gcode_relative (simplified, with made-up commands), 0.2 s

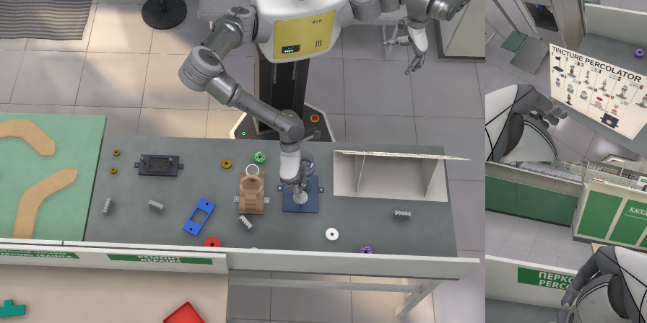R 647 -142 1122, 19 30 -93, 85 -52 0, 0, tips 18 41 123, 19 61 125, 7 47 75, -11 44 66. L 339 260 1293, -26 -42 -87, -67 -56 48, 104, tips 9 10 133, 25 -112 135, 6 -113 135, -11 -113 131. Base. Camera 1358 -464 2812, -45 8 -89, 22 97 -2

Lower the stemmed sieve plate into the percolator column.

T1 G91 G1 X-25.8 Y9.8 Z35.0 A-0.2 B0.0 C0.6 S0.5
